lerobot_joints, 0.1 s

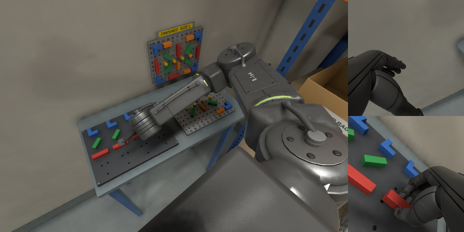R joints 75 46 -108 122 26 -76 102, 457 -149 927, 0 0 -100, 99 -16 0, 10, tips 13 27 104, 20 50 105, 5 50 105, -8 33 51, -17 33 46. L joints 144 61 -128 129 81 -67 67, 460 221 1209, 0 0 -100, -100 0 0, 81, tips 13 10 103, 18 -89 104, 3 -90 105, -11 -90 102, -24 -88 86. Torso joints 818. Base. Head -38 53. Camera 112 -46 1480, 47 -38 -80, -62 -78 0
{"right_j1.pos": 74.9, "right_j2.pos": 46.1, "right_j3.pos": -108.4, "right_j4.pos": 121.9, "right_j5.pos": 26.3, "right_j6.pos": -76.1, "right_j7.pos": 102.0, "right_grip.pos": 12, "right_thumb_x.pos": 12.9, "right_thumb_y.pos": 27.3, "right_thumb_z.pos": 103.8, "right_index_x.pos": 20.1, "right_index_y.pos": 50.1, "right_index_z.pos": 105.1, "right_middle_x.pos": 4.8, "right_middle_y.pos": 49.8, "right_middle_z.pos": 105.0, "right_ring_x.pos": -8.3, "right_ring_y.pos": 33.3, "right_ring_z.pos": 51.5, "right_little_x.pos": -17.5, "right_little_y.pos": 32.7, "right_little_z.pos": 46.3, "left_j1.pos": 143.9, "left_j2.pos": 60.7, "left_j3.pos": -128.4, "left_j4.pos": 129.0, "left_j5.pos": 81.2, "left_j6.pos": -66.6, "left_j7.pos": 67.4, "left_grip.pos": 100, "left_thumb_x.pos": 12.6, "left_thumb_y.pos": 10.3, "left_thumb_z.pos": 103.3, "left_index_x.pos": 17.7, "left_index_y.pos": -89.0, "left_index_z.pos": 104.3, "left_middle_x.pos": 3.3, "left_middle_y.pos": -89.5, "left_middle_z.pos": 105.2, "left_ring_x.pos": -10.5, "left_ring_y.pos": -90.1, "left_ring_z.pos": 102.1, "left_little_x.pos": -23.7, "left_little_y.pos": -87.9, "left_little_z.pos": 85.7, "t1.pos": 817.9, "forward.pos": 0.0, "left.pos": 0.0, "turn_left.pos": 0.0, "pan.pos": -38.5, "tilt.pos": 52.9}

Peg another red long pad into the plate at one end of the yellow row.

{"right_j1.pos": 79.9, "right_j2.pos": 47.8, "right_j3.pos": -110.1, "right_j4.pos": 124.5, "right_j5.pos": 30.9, "right_j6.pos": -80.9, "right_j7.pos": 108.2, "right_grip.pos": 0, "right_thumb_x.pos": 14.7, "right_thumb_y.pos": 43.3, "right_thumb_z.pos": 97.9, "right_index_x.pos": 18.3, "right_index_y.pos": 41.7, "right_index_z.pos": 101.9, "right_middle_x.pos": 4.9, "right_middle_y.pos": 41.6, "right_middle_z.pos": 100.6, "right_ring_x.pos": -8.3, "right_ring_y.pos": 33.4, "right_ring_z.pos": 49.7, "right_little_x.pos": -17.3, "right_little_y.pos": 32.7, "right_little_z.pos": 45.4, "left_j1.pos": 143.8, "left_j2.pos": 60.7, "left_j3.pos": -128.4, "left_j4.pos": 129.0, "left_j5.pos": 81.2, "left_j6.pos": -66.6, "left_j7.pos": 67.3, "left_grip.pos": 100, "left_thumb_x.pos": 12.6, "left_thumb_y.pos": 10.3, "left_thumb_z.pos": 103.3, "left_index_x.pos": 17.7, "left_index_y.pos": -89.0, "left_index_z.pos": 104.3, "left_middle_x.pos": 3.3, "left_middle_y.pos": -89.5, "left_middle_z.pos": 105.2, "left_ring_x.pos": -10.5, "left_ring_y.pos": -90.1, "left_ring_z.pos": 102.1, "left_little_x.pos": -23.7, "left_little_y.pos": -87.9, "left_little_z.pos": 85.7, "t1.pos": 817.9, "forward.pos": -0.1, "left.pos": -0.1, "turn_left.pos": 0.0, "pan.pos": -38.5, "tilt.pos": 52.9}
